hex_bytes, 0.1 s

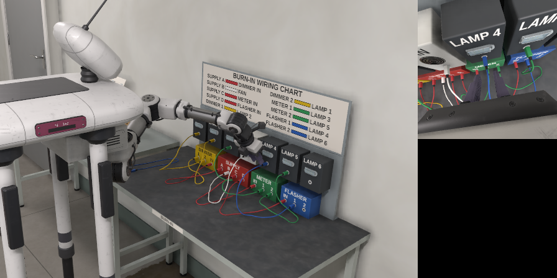R 223 733 1724, 44 81 38, 66 0 -75, 28. Camera 922, 1 35 94, 100 -4 0

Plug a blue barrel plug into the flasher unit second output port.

6FE76B78185480478CBFB
